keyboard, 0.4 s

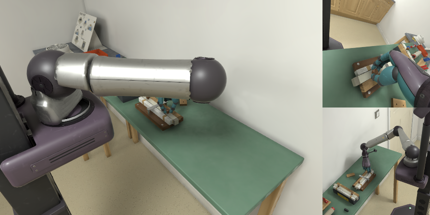R 5 528 766, -5 100 1, -97 -5 24, 10, tips 14 36 124, 24 59 125, 7 61 125, -10 43 56, -22 42 50. Base. Camera 594, -3 56 83, 100 5 0

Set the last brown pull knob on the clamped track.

> a2 r2 q19 l2 z10 thumb -3 -17 3 index 2 12 2 middle 1 14 3
